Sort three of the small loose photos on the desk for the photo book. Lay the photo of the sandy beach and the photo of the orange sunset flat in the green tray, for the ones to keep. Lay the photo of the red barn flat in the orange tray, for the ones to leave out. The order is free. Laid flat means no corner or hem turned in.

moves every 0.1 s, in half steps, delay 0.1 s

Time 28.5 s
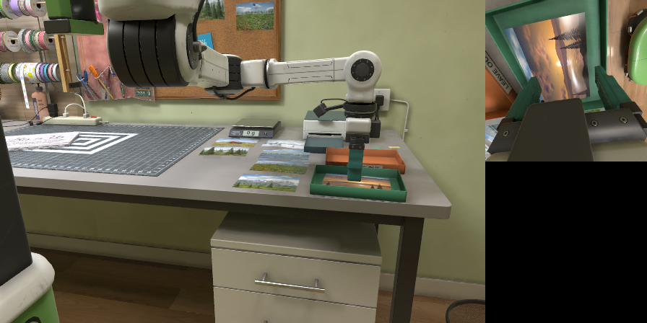C517 R564567447500600500470500405086e487513478

R456466571500498500500
R447484585
R444494590500498500500e421490508
R441498594500498500500e422490504
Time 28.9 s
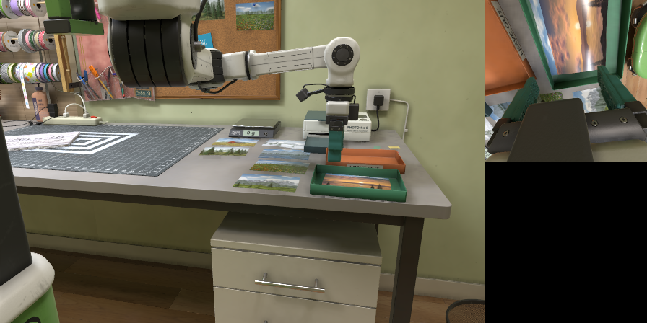C517 R553563464500600500471500404094e473510481

R442498592500498500500e426490501
R442500592500496500500
R442500592
R444500592502498500500
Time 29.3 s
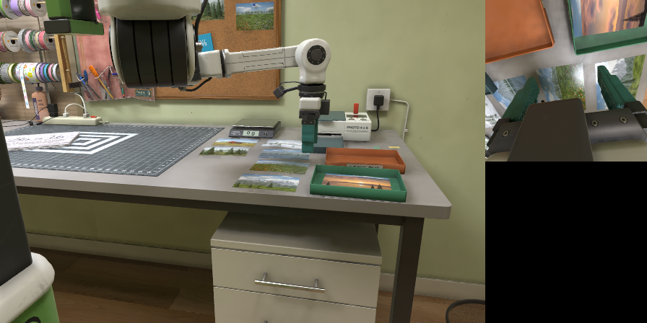C517 R541563483500600500473500404094e459509480

R444500592502498500500
R442500592
R442498592500498500500e466488495
R442498592500496500500
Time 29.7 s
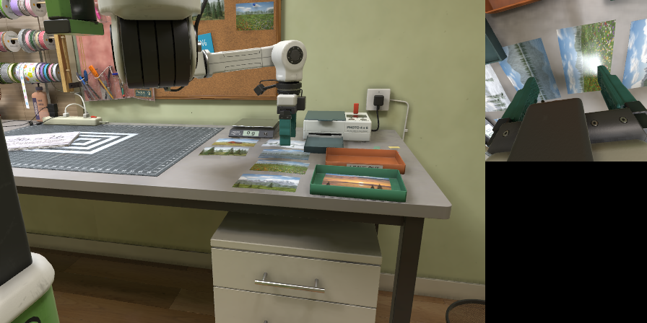C517 R529563503500600500474500404094e450508479

R442498592
R444500592502498500500
R444500592502498500500
R444500592
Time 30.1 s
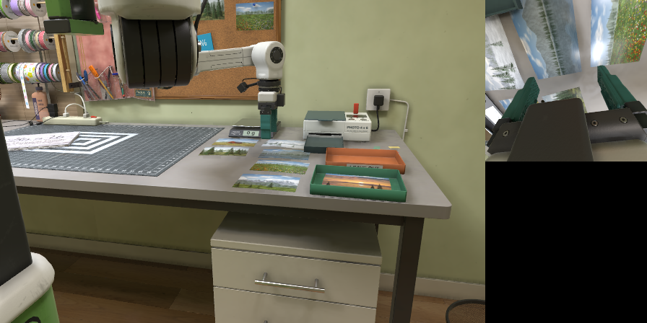C517 R517563522500600500476500403094e447507478

R442500592502496500500e504488501
R444502592e516490503
R444508592e527492506
R446522589502498500500
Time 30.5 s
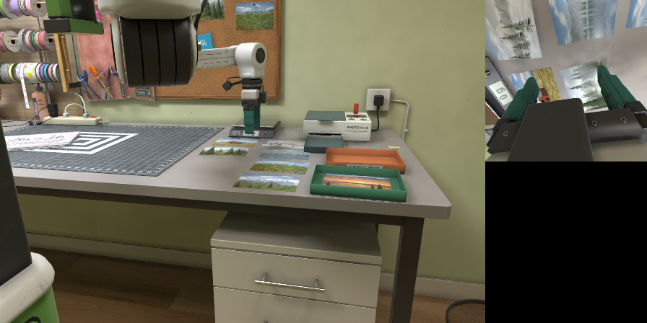C517 R505563542500600500477500403094e451506479

R450532583
R458538571
R468536557
R477530540
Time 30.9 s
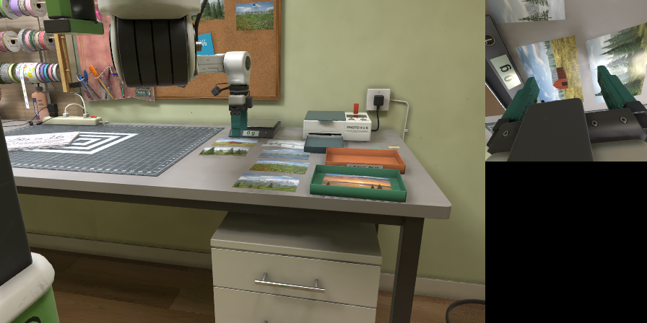C517 R495570557500600500478500402094e463507481

R484522527
R493512515
hold
R502500502500500500500
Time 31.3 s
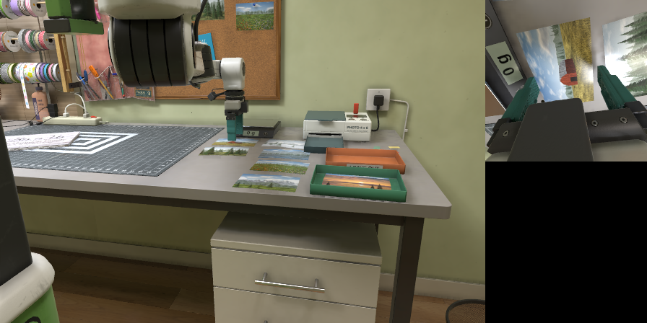C517 R493574560500600500478500402094e470508481

hold
hold
hold
R498508498
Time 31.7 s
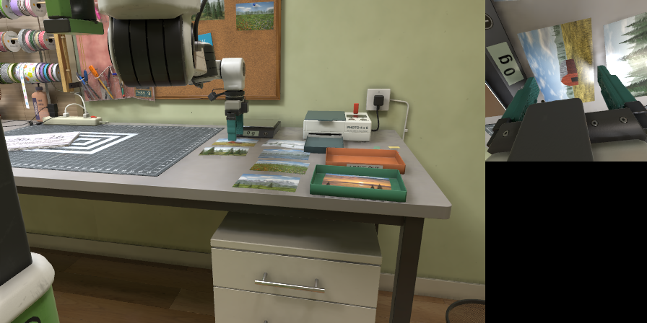C517 R493574560500600500478500402094e472507481

R497518497
R497522497
R498518498
R500516500
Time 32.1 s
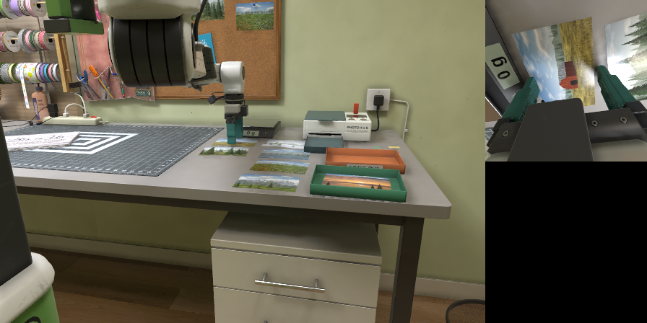C517 R492578560500600500478500402094e471510481

R500516500
R500510500
hold
hold
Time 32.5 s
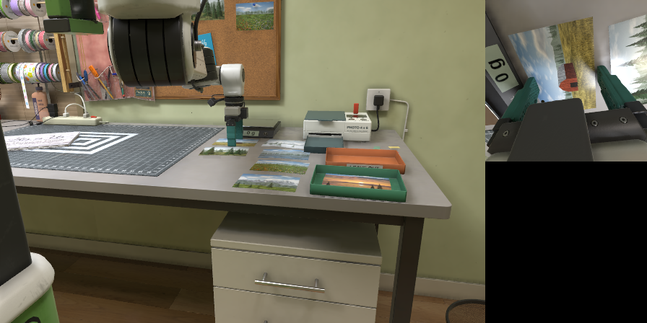C517 R492579560500600501478501402094e472510481

R499508496498500502487
hold
hold
R499508496498500500500
hold
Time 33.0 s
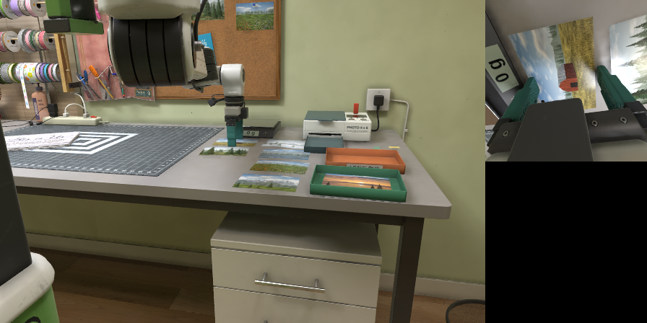C517 R493579561500600501478501402090e472510481

hold
hold
R499500496
R499494496498500502490
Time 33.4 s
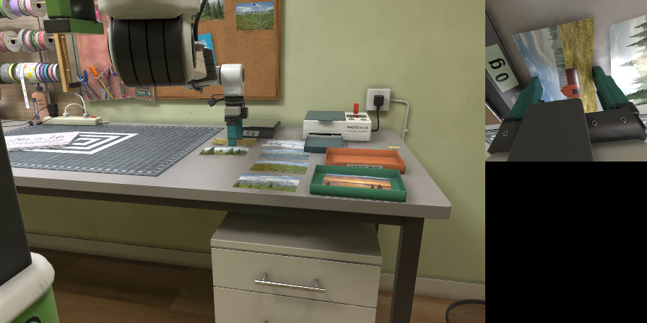C517 R493579560500600501478501402082e471510481

hold
R500496498
hold
hold
